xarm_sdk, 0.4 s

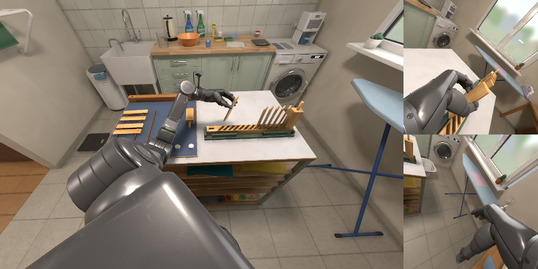R 316 -439 1193, 0 0 -100, 100 0 0, 96, tips 15 -12 123, 21 106 124, 4 106 125, -13 107 122, -28 104 102. L 508 358 1024, 15 -94 -32, -98 -19 9, 26, tips 15 -26 124, 24 -67 126, 7 -67 126, -10 -43 56, -22 -41 51. Base. Head 48 48. Camera 53 58 1412, 43 50 -75, 74 -67 -2
right.set_servo_cartesian([316.4, -438.8, 1193.2, 180.0, 0.0, 90.0])
right.set_gripper_position(850)
right.move_thumb(15.0, -12.0, 123.1)
right.move_index(21.1, 105.6, 124.2)
right.move_middle(4.0, 106.3, 125.3)
right.move_ring(-12.5, 106.7, 121.6)
right.move_little(-28.1, 104.4, 102.2)
left.set_servo_cartesian([507.7, 358.3, 1024.0, 164.5, -70.9, -64.2])
left.set_gripper_position(233)
left.move_thumb(15.1, -26.1, 124.4)
left.move_index(24.0, -67.4, 125.6)
left.move_middle(6.7, -67.5, 125.6)
left.move_ring(-10.4, -43.2, 55.7)
left.move_little(-21.9, -41.5, 50.7)
base.move(0.0, 0.0, 0.0)
head.move(47.9, 47.9)

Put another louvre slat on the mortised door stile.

right.set_servo_cartesian([316.9, -439.2, 1192.9, 180.0, -0.1, 90.0])
right.move_thumb(14.9, -12.0, 123.1)
left.set_servo_cartesian([571.0, 283.3, 1018.3, 177.5, -83.6, -82.3])
left.set_gripper_position(105)
left.move_thumb(17.1, -49.6, 116.6)
left.move_index(22.5, -55.6, 122.6)
left.move_middle(5.9, -54.8, 120.6)
left.move_ring(-10.6, -43.5, 55.4)
left.move_little(-21.4, -41.4, 50.7)
head.move(47.8, 48.0)
